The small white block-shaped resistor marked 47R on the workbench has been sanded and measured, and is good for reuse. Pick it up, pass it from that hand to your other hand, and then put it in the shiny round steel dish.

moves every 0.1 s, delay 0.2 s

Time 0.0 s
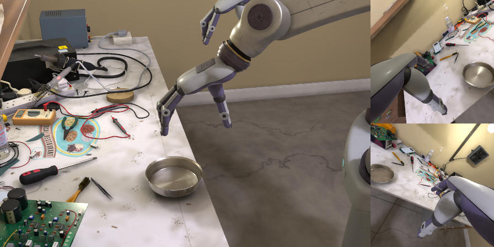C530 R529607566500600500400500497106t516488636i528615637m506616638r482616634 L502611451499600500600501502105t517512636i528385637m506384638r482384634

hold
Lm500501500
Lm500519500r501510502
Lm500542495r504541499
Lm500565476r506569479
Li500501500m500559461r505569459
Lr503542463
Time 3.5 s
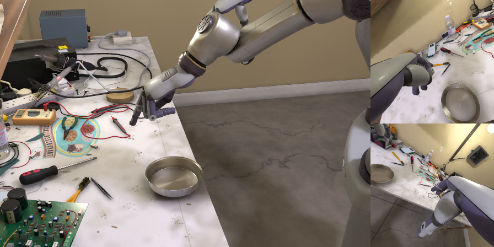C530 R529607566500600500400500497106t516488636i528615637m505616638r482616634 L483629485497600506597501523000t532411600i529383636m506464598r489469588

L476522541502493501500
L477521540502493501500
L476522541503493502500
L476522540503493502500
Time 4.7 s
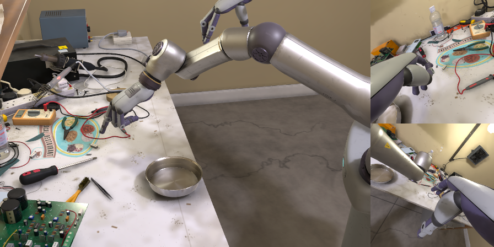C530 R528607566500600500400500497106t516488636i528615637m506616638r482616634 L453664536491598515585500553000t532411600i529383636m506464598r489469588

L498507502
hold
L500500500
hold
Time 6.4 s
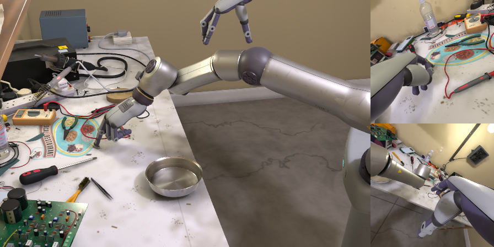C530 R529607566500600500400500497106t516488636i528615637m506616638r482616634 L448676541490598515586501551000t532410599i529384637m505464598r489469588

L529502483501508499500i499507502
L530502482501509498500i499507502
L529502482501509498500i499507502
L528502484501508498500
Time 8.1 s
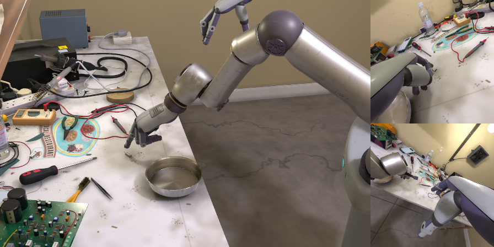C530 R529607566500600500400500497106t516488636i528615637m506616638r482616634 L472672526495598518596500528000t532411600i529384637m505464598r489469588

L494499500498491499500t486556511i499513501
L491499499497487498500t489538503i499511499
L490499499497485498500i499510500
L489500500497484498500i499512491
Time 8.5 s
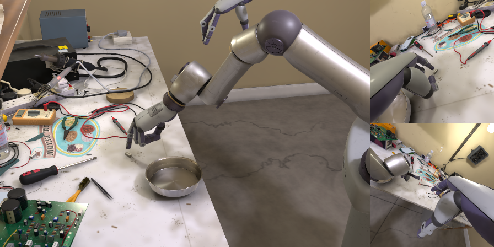C530 R529607566500600500400500497106t516488636i528615637m506616638r482616634 L471671526494599516594500535011t522457613i527395639m505464598r489469588

L489500500496483497500i499513483
L489502500496483497500i500513477
L489505500496483498500i500511484
L488507499496483498500i499510492
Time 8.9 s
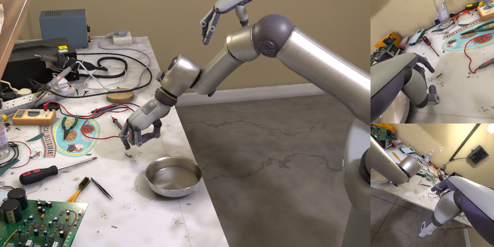C530 R529607566500600500400500497106t516488636i528615637m505616638r482616634 L466671526495599510583498556017t517471613i526410631m506464598r489469588

L489507500496484498500t500499500i500499501
L491506500497487498500t501493498i500505496m500501497r500501497
L493506500498490499500t500500501i500505499m500500501r500501500
L495504500498493499500t500497499i499509496m500500498r500501498
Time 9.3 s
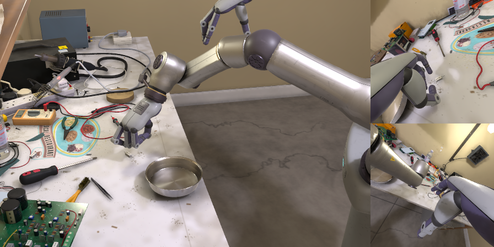C530 R529607566500600500400500497106t516488636i528615637m505616638r482616634 L461674525497600504566499575011t517471613i526422615m506464598r489469588

L498502500499496499500t499504501i500500501m500499502r500500502
L499501500499498500500i500500501
hold
hold
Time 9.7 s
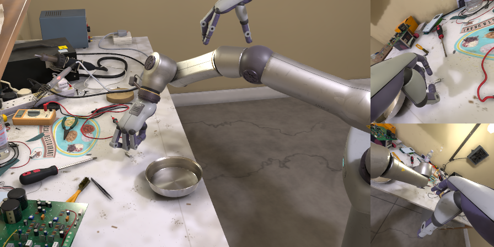C530 R529607566500600500400500497106t516488636i528615637m506616638r482616634 L459675525499600502557499582006t517469612i525428613m506464597r489470587

hold
hold
L499510497500502500500t500495500i499505500
L497520494500503500500
L497520494i499505500
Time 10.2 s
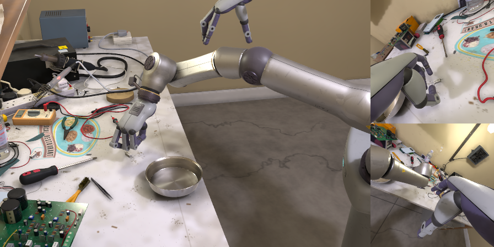C530 R529607566500600500400500497106t516488636i528615637m506616638r482616634 L459675525498600501556500583009t517471613i525427614m506463599r489470588

L499514497t500497500i499505500
L499507499i499505500
Lt500498500i499505500
Lt500497500i499504501
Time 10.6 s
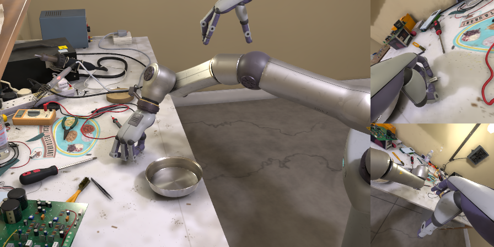C530 R529607566500600500400500497106t516488636i528615637m505616638r482616634 L458683523499600501559500581001t517466613i525433614m506463599r489470588

Lt500497500i499504501
Lt500496500i499504501
Rm500494501r500499500 Lt500499500i500500501
Rm500468498r502483502 Lt501499499i500501499m500501498r500500498
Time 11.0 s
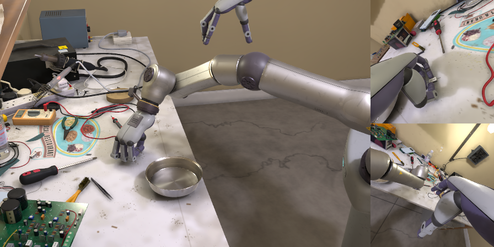C530 R529607566500600500400500497106t516488636i528615637m505616638r482616634 L457683523498600502558500581000t517463613i524439614m506463599r489470588

Rm500440483r505447493 Lm500502495r500501496
Rm500435468r506426470 Lt501498499i500503499r500502495
Rm500453463r505439461 Lm500502495r500501495
Rm500478475r502467463 Lm500502495r500501496
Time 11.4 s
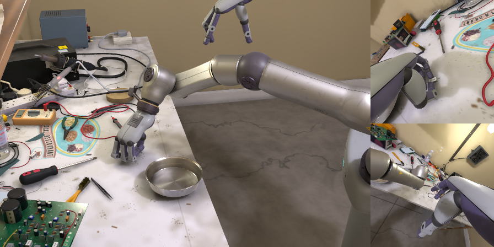C530 R529607566500600500400500497095t516488636i528615637m505583636r484595636 L457683523498600502559500581000t517462613i524440614m505464597r489470587

hold
Rr500496489 Lt500499499m500500497r500500497
Rt500502501i500497501r500498495 Lt500498498m500500498
Rt500508501i499492501 Li500504498m500500496r500500496
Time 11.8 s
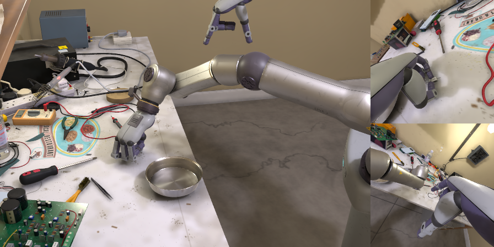C530 R529607566500600500400500497072t517488636i528615637m505537600r489533595 L457683523498600502559500581000t517462613i524440614m506467591r489471582

R499500499t500512501i499488501 Lm500501495r500500495
Rt500512501i499489500 L500500500m500501495
R499501499499499500500i499490499 L500497500m500501496r500500496
R498501498499499501500i499490500 L500490500
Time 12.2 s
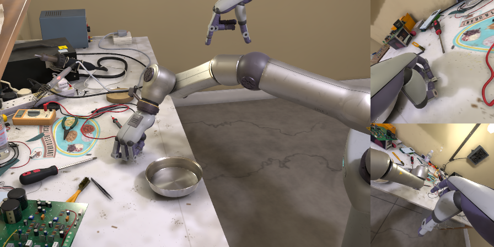C530 R528607565500600500400500497062t517493636i528607639m506537599r489531588 L457683523498600502559500581000t517461613i524440614m506467586r489471577

R497501497499499501500t500503498i499489500 L501483500501500500500
R495502496498499501500t500507499i499488500 L504475499504501497500
R493502494497498502500t500510500i499489500 L508472497507503494500
R489504490496496503500t500511500i499488500 L511471494511504492500
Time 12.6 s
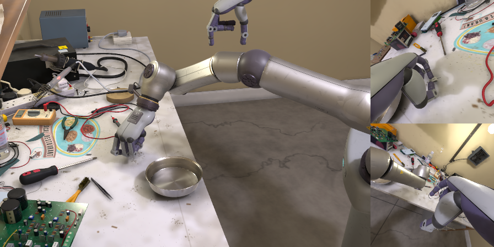C530 R528607565500600498400500496046t517503637i526594638m506537599r489531588 L458679523498600502559499581000t517461613i524440614m505468583r489471573

R484506486494495504500t500511500i499489500 L514474493513505490500
R478508481492493506500t500510500i500494500 L515478493513506488500
R473509477490491507500t500509500i500497500 L515479493514506488500
R469511474488490508500t500501500i500498500 L514479492514505489500
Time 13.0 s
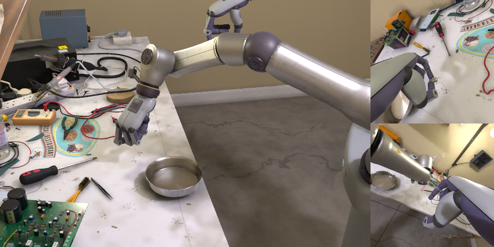C530 R522609560496600492401495491026t517515637i525579638m506537599r489531588 L463667521510598516562481576000t517461613i524440614m505468583r489471573

R467512472487490508500t500508498i499489497m500499497r500500498 L515478492514505489500
R466513472487490508500t500502500i500499500m500500499r500501500 L515479494514505488500
R466513471487490509500t500504499i500498499r500499500 L514480493514505488500
R465514469487489509500t501512498i500491497m500499497r500499497 L515480493514506488500
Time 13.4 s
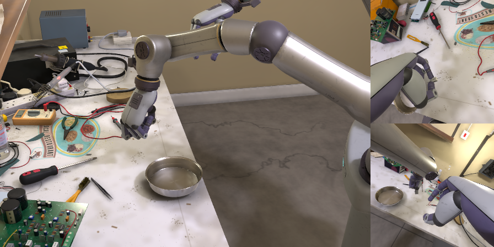C530 R509614548487596474404481479016t517522637i524573638m506536599r489531588 L470658519528590534563456564000t517461613i524440614m505468583r489471573

R466514468487489509500t500502500i501503500m500500501r500500501 L515480493514506489500
R470516471489491507500 L515481494514506489500
R476518474491493505500 L515480494514505488500
R484517480494495504500i500504501 L513483495512505489500
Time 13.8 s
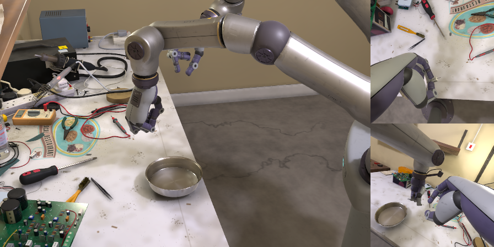C530 R494619534481587455412465469003t517532635i524566636m506536596r489530586 L477648517546575548558434548000t517461613i524440614m506468583r489471573

R489515485496497503500 L511486495510504492500
R492511489497498502500 L509490496508503494500
R495506493 L506494497505502495500
R498503497
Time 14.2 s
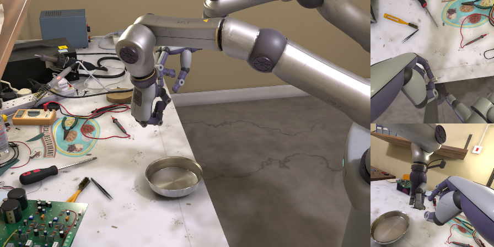C530 R485626524480582446417457466012t517527636i525575638m505536599r489531589 L484640515559558556550419531000t517461613i524440614m506468583r489471573

R500501498499500500500
hold
hold
hold
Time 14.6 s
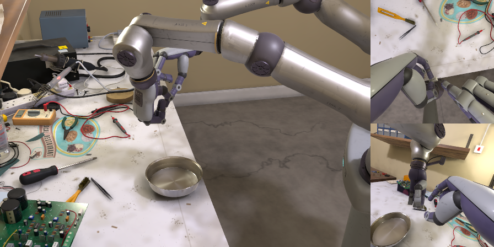C530 R484627522480580444417455466012t517527636i525576638m506536599r489531589 L485638515562553558547416526000t517461613i524441614m505468583r489471573

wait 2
R498507491500499502500t500505500i500496500
R496514482500499503500
R495515483500499502500i500496500
R496511490t500503500i500496500
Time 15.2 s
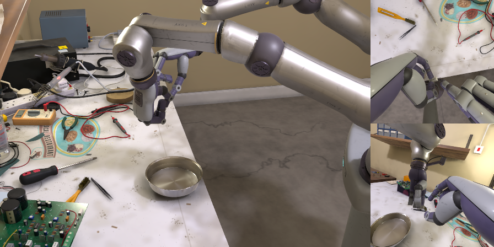C530 R484628521479580444418454466011t517528636i525575638m505536599r489531589 L485638515562553558547416526000t517461613i524441614m505468583r489471573

R498506495t500503500i500496500 L500499500
Ri500496500
Rt500503500i500496500
Rt500503500i500496500
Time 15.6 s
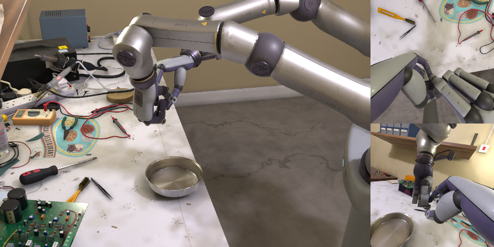C530 R482633515478580444419453465003t517533637i524569638m505536599r489531589 L485638514562553558547416526000t517461613i524441614m505468583r489471573

Rt500503500i500496500
Rt500503500i500496500
Rt499504500i499495500
hold
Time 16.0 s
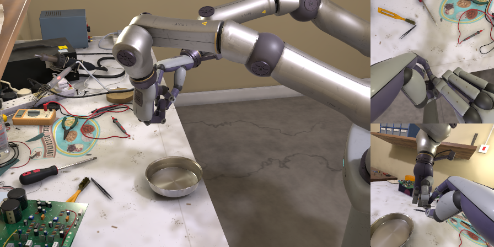C530 R482633515478580444419453465000t517536637i524565638m506536599r489531589 L485638514562553558547416526000t517461613i524441614m506468583r489471573

Rt499504500i499495500
Rt500505500i500500499
Rt500502499i500498499
Rt500506498i500494498m500499497r500499498
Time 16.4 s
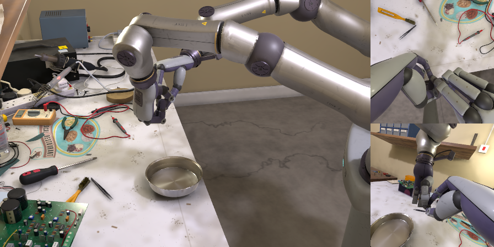C530 R482633515478580444419453465000t517538637i523561639m505537599r489531589 L485638514562553558547416526000t517461613i524440614m505468583r489471573

Rt500509497i499490497m500498495r500498495 Lt499498499i500503499r500500499
R500501500m500498495 L500501500t500499500i500501500
Rm500498495r500499495 Lt500501500i500499500r500500501
Rt500509497m500498495r500499495 L500501499t500502499i500499499r500500501
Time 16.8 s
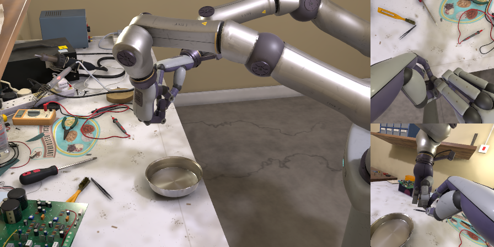C530 R482633515478580444419453465000t517539637i523559638m506537598r489530587 L485638515562553558547416526000t517461613i524440614m506468583r489471573

Rm500498495r500499495 L500501498t500503500i500498499
Rm500498495r500499495 L501500493t500503500i500498499
R500501500m500498495r500499495 L501499487t501506501i501493500m500500503r500500502
R501502498501500499500t501509498m500498495r500499495 L501497477500501501500t500509500i501488500m500498509r500499508
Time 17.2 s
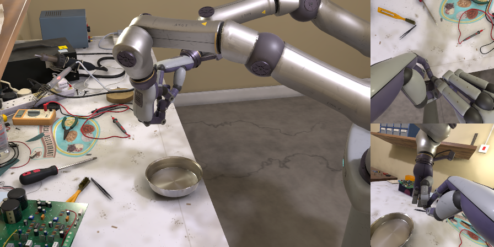C530 R482634515478580444419453465000t516539637i523559638m505536594r489528580 L485638514562553558547416526000t517463613i524439614m506468583r489471573

R501504495502501498500m500498495r500499495 L500497469499502502500t500508500i501488500m500497510r500499510
R503508488503501495500 L498496460498503504500m500497510r500498509
R505512484505501492500m500498495r500500497 L496496455497504506500m500498507r500499507
R508516477507502489500 L495495451496504508500m500498505r500499505
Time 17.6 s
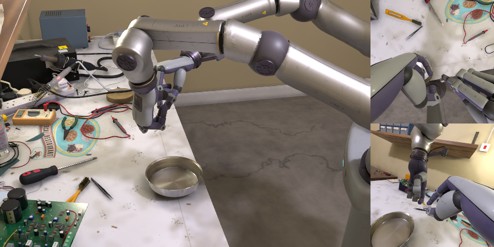C530 R482635514479581445418455465000t516539637i523559638m505535592r489527574 L486637504562554556549417526008t517472614i525427614m506466590r489471580

R509520473509503488500 L495495453496504509500m500499503
R509522472510503487500m500499495r500501499 L494495453496505509500
R509523471510503486500 L494495453495505509500
R509526470510503486500 L494496458495505508500
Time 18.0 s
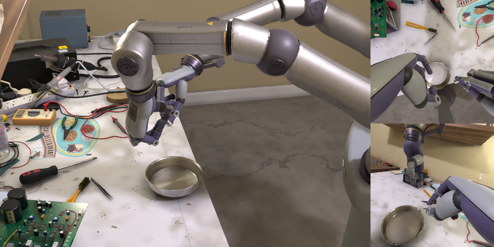C530 R486642506491588453411471463000t516539637i523559638m506534589r489527571 L483636484559563550559424527013t517473614i525424614m505464597r489469587

R509529472509502488500m500499495 L496496465497504506500
R507532477507502490500 L496498472498503505500
R505530483505502493500m500499495 L498499480498502504500
R503523490503501496500m500499495 L499499491
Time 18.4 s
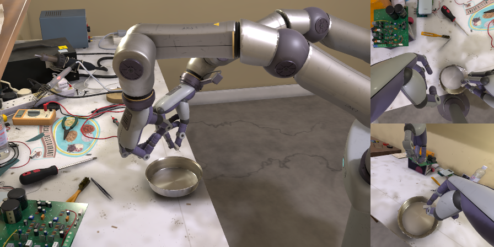C530 R491654494508594466407495464000t516539637i523559638m505533586r489528570 L480634465554573542570433526013t517473614i525424614m506464598r489469588

R502516494502500498500 L499499497
R501508498501500499500
hold
hold
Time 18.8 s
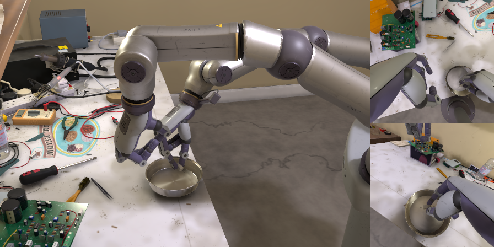C530 R492664489515595471406505466000t516539637i523559638m506532581r489528571 L480634460552575540572436526013t517473614i525424614m506464598r489469588

hold
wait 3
R500512500
R500523500
R500523500
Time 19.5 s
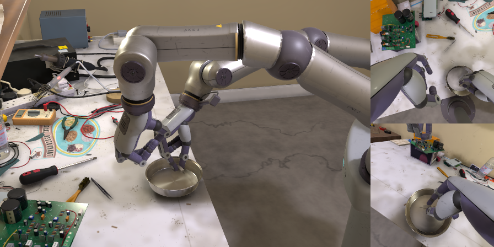C530 R493665489515595471406505466000t516539637i523559638m506532581r489528571 L479634460552575540572436526013t517473614i525424614m505464598r489469588

R500515500
R500508500
hold
hold
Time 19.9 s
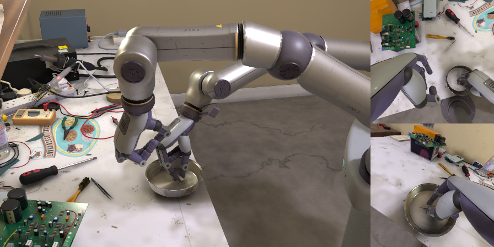C530 R493673489516595472406505466000t516539637i523559638m505532581r489528571 L479634460552575540572436526013t517473614i525424614m505464598r489469588

Rt502506498i499494498m500500498
Rt501502499i500498499m500500499
Rt500499500i500501500m500500501
R500498500t500499500i500501500m500500501
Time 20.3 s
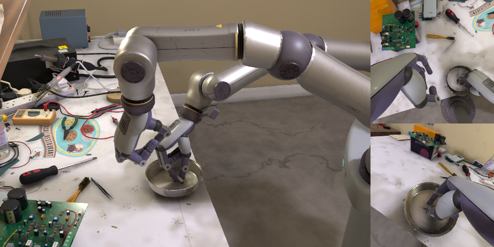C530 R493674489515595471406505466000t516539637i523560638m505532581r489528571 L479634460552575540572436526013t517473614i525424614m506464598r489469588

R500492500t500498500i500502500
R500485500t500497500i500502500
R500475499t500494500i501507500m500500503r500500503
R501467499t500490500i501511500m500502509r500501509
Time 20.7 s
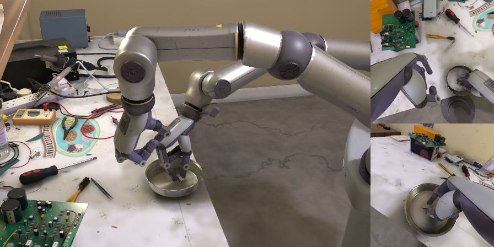C530 R493672489516595471406505466000t516538637i523561638m505532581r489528571 L479634460552575540572436526013t517473614i525424614m505464598r489469588

R504460498t500486500i501515500m500503510r500501512
R507460497t500485500i501516500m500503510r500502512
R507466497t500490500m500502508r500502509
R506475498m500501506
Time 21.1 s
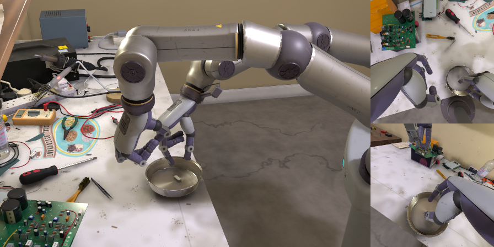C530 R494656488515595471406505466013t516525637i525575638m505534590r489529580 L479634460552575540572436526013t517473614i525424614m506464598r489469588

R504486499m500501504r500501503
hold
hold
Rm500500501
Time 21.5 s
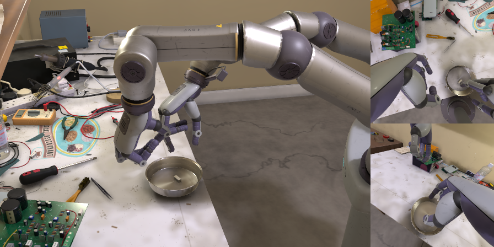C530 R496647487515595471406505466025t516518637i525583638m505536597r489530587 L480634460552575540572436526013t517473614i525424614m506464598r489469588

hold
hold
hold
hold
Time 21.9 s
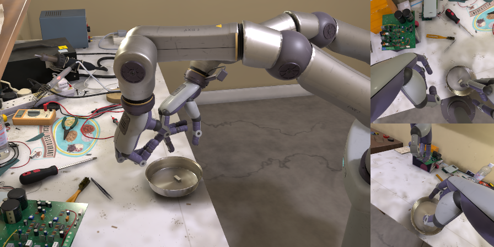C530 R496647487515595471406505466026t516518637i525584638m506536599r489531588 L479634460552575540572436526013t517473614i525424614m505464598r489469588

hold
hold
hold
